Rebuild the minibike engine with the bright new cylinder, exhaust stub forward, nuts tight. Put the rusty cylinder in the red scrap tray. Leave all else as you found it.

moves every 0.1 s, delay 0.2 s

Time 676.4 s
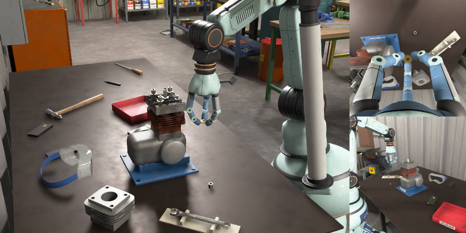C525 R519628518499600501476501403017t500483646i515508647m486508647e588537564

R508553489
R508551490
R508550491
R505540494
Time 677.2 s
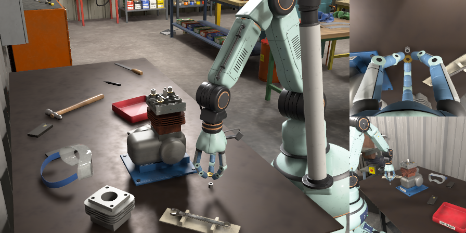C525 R524667510500600501476500403017t500483646i515508647m486508647e570543551

hold
R500500500
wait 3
R501505501
R501510501
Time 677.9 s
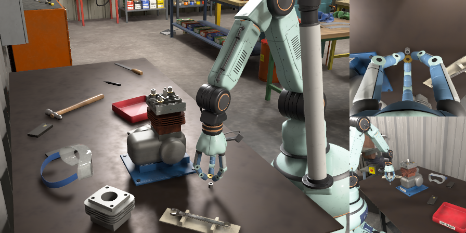C525 R524667510499600500476500403017t500483646i515508647m486508647e570543551

R501513501
R501513501
R501510501
R501507501t500503499i495498498m505498498
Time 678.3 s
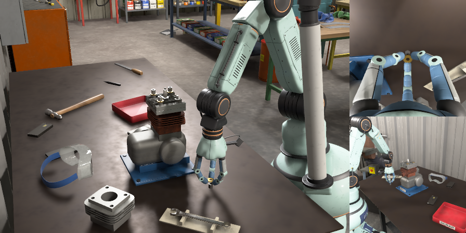C525 R525672511499600500476500403017t500483646i515508647m486508647e568544550

R500503500t500501499i498499499m502499499
Rt500499500i501501500m499501500
Rt500497500i503502500m497502500
Rt500495500i505503500m496503500
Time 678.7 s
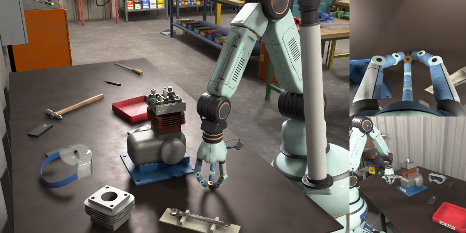C525 R525674511499600500476500403018t500483646i515508647m486508647e566545548

Rt500494500m495503500
Rt500497500
hold
Ri500500499m500500499
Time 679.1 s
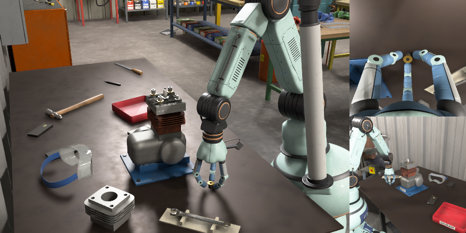C525 R525674511499600500476500403029t500477647i520511647m481511647e566545548

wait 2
R500494500t500501499i498499499m502499499
R500487500500502500500t500504498i495497498m505497498
R499480501500508500500t500501500i499500500m501500500
R498475503500515500500t500503500i497499499m503498499
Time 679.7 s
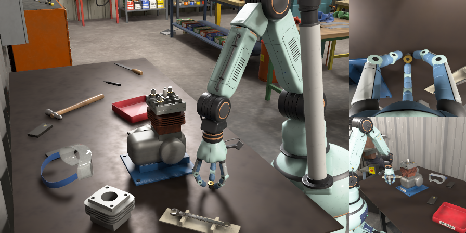C525 R525673511500600500476500403028t500478646i519511646m481511646e566544549

R495468505500525500500t500502500
R493461506500534500500t500502501i499500501m500500501
R492454507500541500500t500501500i499499500m501499500
R492450507500546500500t500500501i500500502m499500502
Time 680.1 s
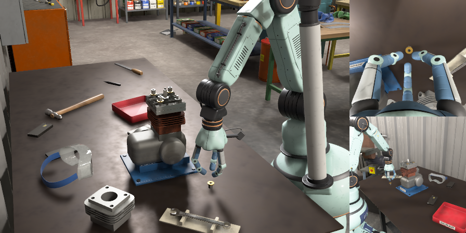C525 R524662512499600500455500411022t500481646i516509645m484509645e573541554

R492449508500547500500t500502499i498499499m503498499
R491449508500548500500t500499501i501501501m499501501
R491448508501549500500t500500501m500501500
R491448508501549500500t500499501i501501501m499501501
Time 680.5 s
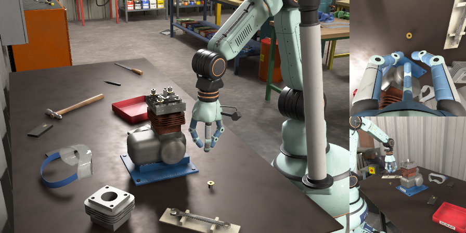C525 R520641515499600500409499458020t500482646i516509646m484509646e583538561

R489449510500550500500
R486453513500550500500
R477462520500552500500
R469475527500552500500
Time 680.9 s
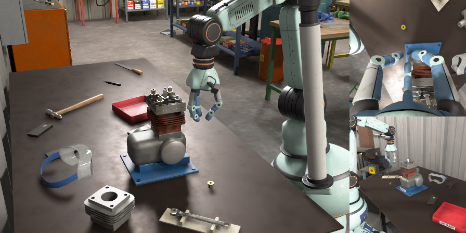C525 R515615520499600500408499540022t500481647i516510647m484509647e589537565

R464485533500551500500
R461491536501550500500
R461493535501548500500
R461494535501548501500
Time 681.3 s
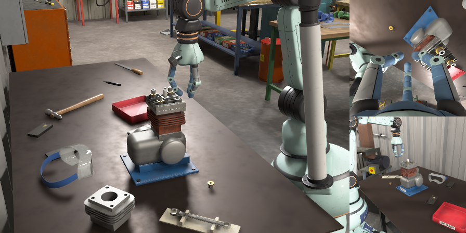C525 R504605531499600500454500589022t500481647i516510647m484509647e585538563

R462494536501547501500
R465496533501543501500
R474504523500537500500
R484511514500531500500
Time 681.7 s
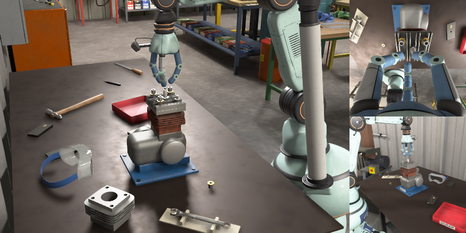C525 R488602547500600500524500597022t500481647i516510647m484509647e573541562

R493513506501522501500
R498512502501514501500
R500507500
hold
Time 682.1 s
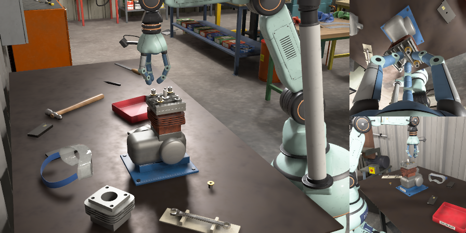C525 R480605554500600500565500576022t500481647i516510647m484509647e567544562

R500500500500500500500
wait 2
R500504500500496500500
R500508500500493500500
R501510500500494500500
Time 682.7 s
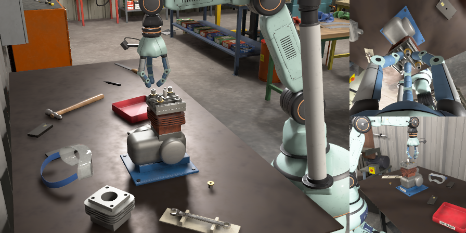C525 R480607554500600501569500572022t500481647i516510647m484509647e567543562

R501510500500496500500
R500509500
R500508500500499500500
hold
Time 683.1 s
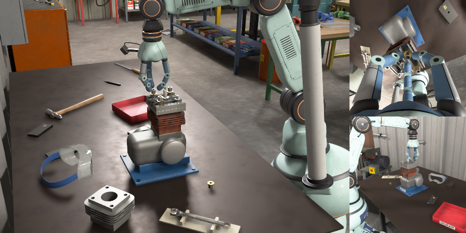C525 R480611554500600501563500577022t500481647i516510647m484509647e567543562

R500501500
Rt500506500i496497500m505497500
hold
Rt500506500i495497500
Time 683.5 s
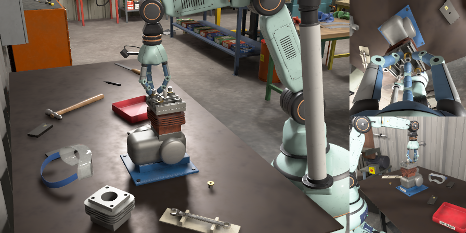C525 R480613554500600501563500578022t500481647i516510647m484509647e567544562

Rt500503498i496498498m504498498
Rt500508496i490494495m510494495
Rt500512494i486492492m514492492
Rt500512494i486492491m515491491
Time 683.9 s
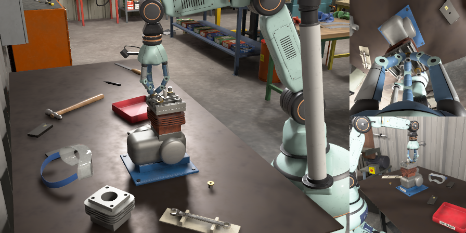C525 R480613554500600501563500578011t500487647i512507646m489507647e567544562

Rt500513493i484491490m516490489
Ri485491490m515491490
R500499500500496500500t500512494i486492492m514492491
R500499500500478500500t500511494
R500499500500459500500
R500499500500449500500
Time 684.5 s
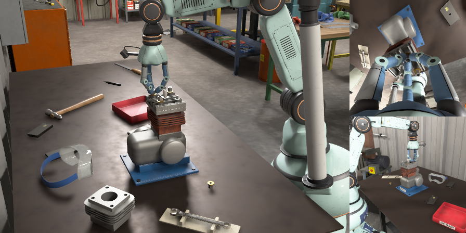C525 R480613554500600501557500582008t500489646i510506646m490506646e567544562

R500500500500450500500
R500500500500470500500
R500499500500489500500
R500499500500498500500
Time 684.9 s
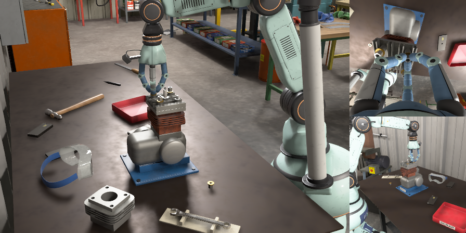C525 R480613554500600501492499600008t500489646i510506646m490506646e567544562

hold
R500500500500497500500
R500500500500478500500
R500499500500457500500
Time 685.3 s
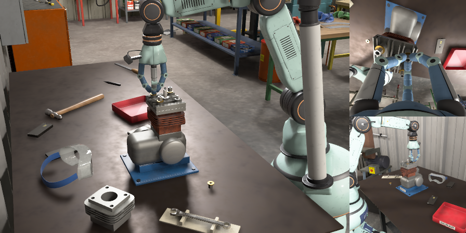C525 R480613554499600501486499599008t500489646i510506646m490506646e567543562

R500499500500448500500i487491491
R500500500500446500500
R500500500500445500500
R500499500500445500500
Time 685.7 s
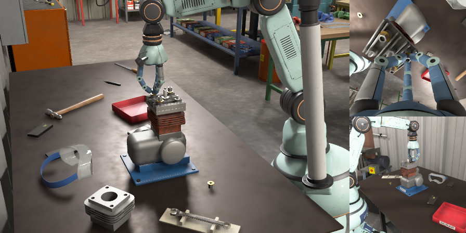C525 R480613554499600501432499573008t500488646i510506646m490506646e567543562

R500499500500445500500
R500500500500445500500t500512494i486491491m515492490
R500500500500445500500
R500499500500446500500
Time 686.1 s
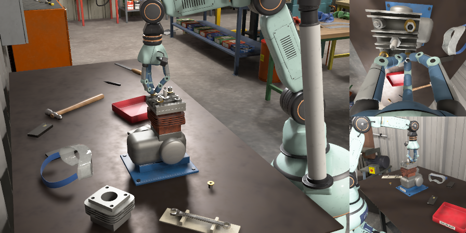C525 R480613554499600501400499499008t500488646i510506646m490506646e567543562

R500499500501446500500
R500500500501446500500
R500500500500446500500
R500499500500445499500
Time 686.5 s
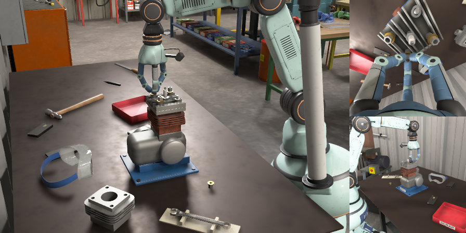C525 R480613554499600501440500420008t500488646i510506646m490506646e567543562

R500499500500445500500
R500500500500445500500
R501499500500446500500
R500499500500447500500
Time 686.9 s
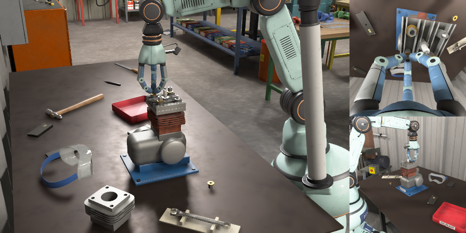C525 R480613554499600500508500400008t500488646i510506646m490506646e567543562

R500500500500445500500
R500500500500445500500
R500499500500445500500
R500499500500450500500t500509495i489492493m512493493
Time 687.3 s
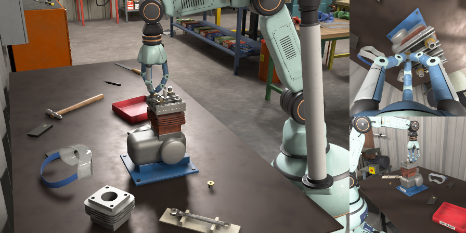C525 R480613554500600500578500438008t500488646i510506646m490506646e566544562

R500500500500468501500t500503499i496497498m504498498
R500500500500488501500t500499500i501501500m499501500
Rt500497500i503502500m497502500
R500500500t500495500i504502500m496502500
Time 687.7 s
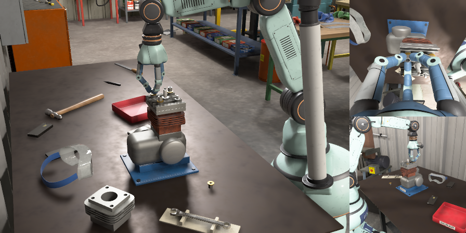C525 R480613554499600501600501491009t500488646i511506646m489506646e567544562

Rt500492500i506503500m494504500
Rt500494500m495503500
hold
hold
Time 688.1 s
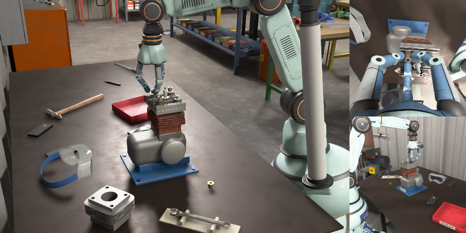C525 R480613554499600501600501492022t500480646i516509646m484510646e567543562

Rm499500501
Rm500500501
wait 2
R500498500500525500500
R500495500500549500500
R500495500500558500500
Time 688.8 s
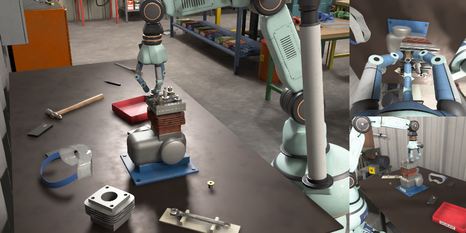C525 R480613554499600501599501487025t500480646i518510646m482510647e567543562

R500497500500558500500
R500499500500558500500
R500500500500559500500
R500500500500558500500
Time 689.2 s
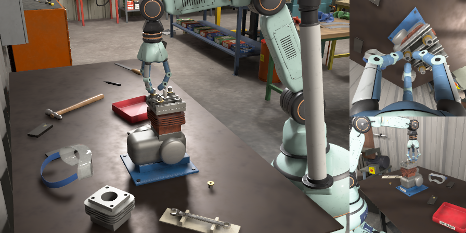C525 R480611554499600501544501410025t500480646i518510646m482510647e567543562

R500500500500559500500
R500501499499560500500i500502501
R500501499500559500500
R500500500500560500500
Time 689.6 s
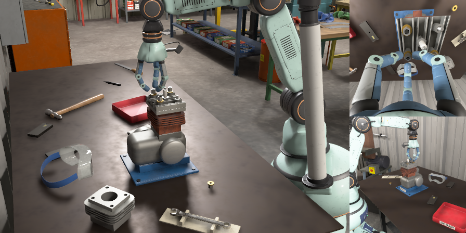C525 R480611554499600501470501405025t500480646i518510646m482510647e567543562

R500500500500558500500
R500500500500559500500
R500500500500560500500
R500500500500559500500
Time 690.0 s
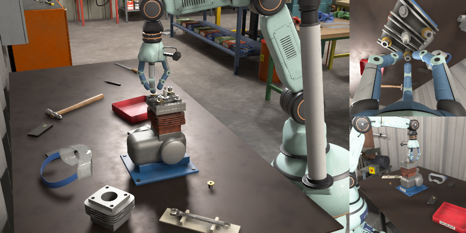C525 R480611554500600501407500463025t500480646i518510647m482510647e567543562

R500500501500558501500
R500500500500560501500
R500499500500560500500
R500500500500558500500
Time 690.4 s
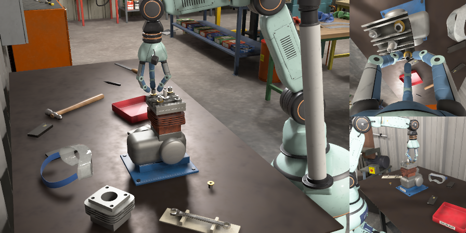C525 R480611554499600501419499559025t500480646i518510647m482510647e567543562

R500500500500558500500
R500501500500559500500
R500502500500558500500
R500504500500559501500
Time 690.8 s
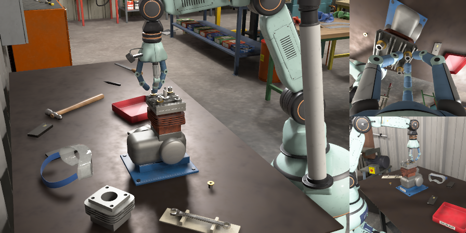C525 R480611554500600501494499600025t500480646i518510647m482510647e567544562

R500505500500555501500t500504500i496498500m505497500
R500503500500534500500
Rt500504500i496498500m505497500
Rt500504501i495497500m505497500
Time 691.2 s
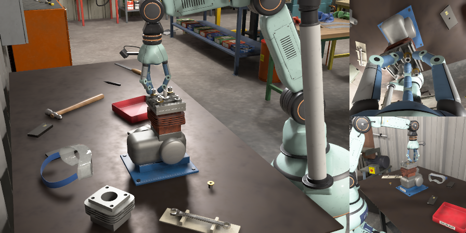C525 R480613554499600501560500580022t500481646i516509647m484509647e567543562

R500500500500500500500t500504501
Rt500501500i498499499m502499499
Rt500505497i493496496m508495495
R500500500t500502499i498499499m501499499
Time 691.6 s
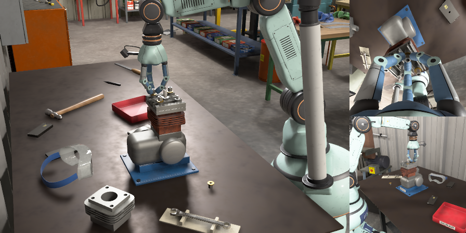C525 R480613554500600501564500577012t500486647i512507647m488507647e566544562

Rm503498498
Rt500507497i491495495m510494494
Rt500514492i482490488m519489488
R500500500500496500500t500516491i480489486m521488486
R500499500500475500500t500514492i481490488m519489487
R500499500500453500500t500515492i481489487m520489486
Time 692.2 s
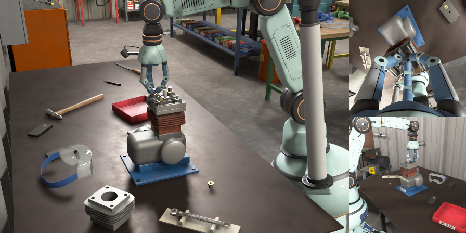C525 R480613554500600501563499577008t500488646i510506646m490506646e567544562

R500499500500443500500t500513493i483490489m519490488
R500499500500442500500t500515492i481488487m521489486
R500499500500441500500
R500499500500442500500
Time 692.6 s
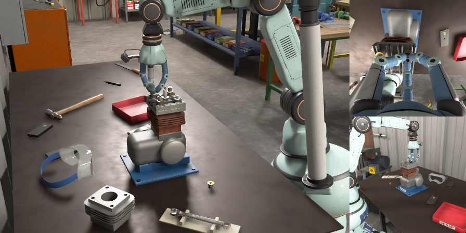C525 R480613554500600501489499599007t500488646i510506645m490505646e567544562

R500499500500441500500
R500499500500441500500
R500499500500440500500
R500499500500440499500
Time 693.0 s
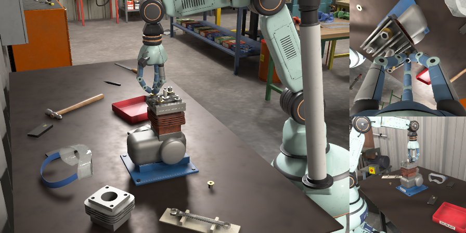C525 R480613554499600501416499555007t500488646i510506645m490505646e567543562

R500499500500442499500
R500499500500442500500
R501499500500441500500i482489488m520490487
R501499500500441500500
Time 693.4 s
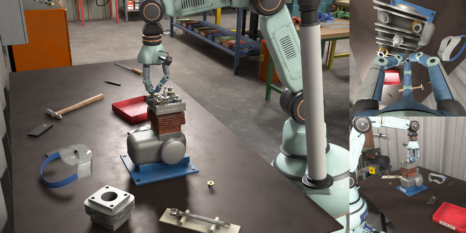C525 R480613554499600501402500481007t500488646i510506645m490505646e567544562

R500499500500440500500
R500499500500441500500
R500499500500442500500t500514492
R500499500500442500500
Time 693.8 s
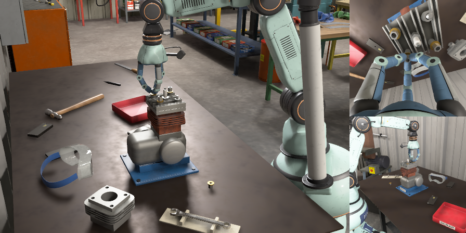C525 R480613554499600500464500407007t500488646i510506646m490506646e567543562

R500499500500441500500
R500499500501442500500
R500499500501442500500
R500499500500440500500
